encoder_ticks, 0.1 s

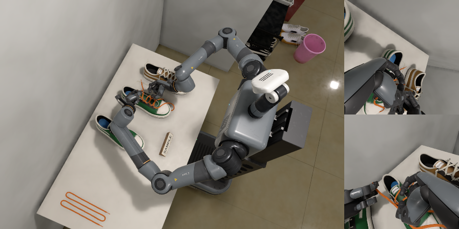R joints 45 58 -55 125 -152 68 -28, 518 -25 139, 41 73 -55, 63 -66 -40, 4, tips 17 32 107, 25 61 109, 6 44 75, -13 40 67. L joints 42 44 -42 79 -76 60 -105, 576 -3 179, -28 -95 -14, -53 3 85, 0, tips 17 -40 108, 24 -50 109, 6 -45 64, -14 -43 56. Torso joints 657. Base. Camera 324 526 1452, 3 -35 -93, -92 -38 11
2557,2703,1424,3466,323,2825,1731,4,17,32,107,25,61,109,6,44,75,-13,40,67,2526,2545,1571,2944,1189,2736,850,0,17,-40,108,24,-50,109,6,-45,64,-14,-43,56,657,0,0,2048

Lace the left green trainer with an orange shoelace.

2519,2683,1463,3456,325,2819,1831,4,17,32,108,25,61,109,6,44,75,-13,40,66,2526,2545,1570,2944,1189,2736,850,0,18,-45,105,24,-46,106,6,-45,64,-13,-43,56,657,0,0,2048
